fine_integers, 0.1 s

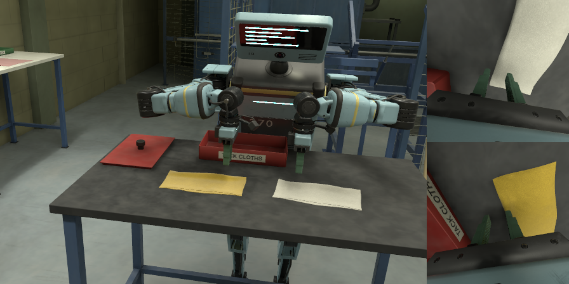R 450 -142 60, 1 0 -100, 100 -4 1, 32. L 459 94 61, 0 0 -100, 100 -3 0, 32. Base. Camera 1711 5 578, -93 -14 -34, -17 99 4
44979,-14191,6047,22553,21746,39,3167,45905,9398,6138,22574,21825,52,3235,0,0,0

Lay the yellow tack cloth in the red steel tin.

45258,-19421,6146,22349,21941,51,3317,45798,4400,6250,22340,22018,-8,3385,-1,-7,0
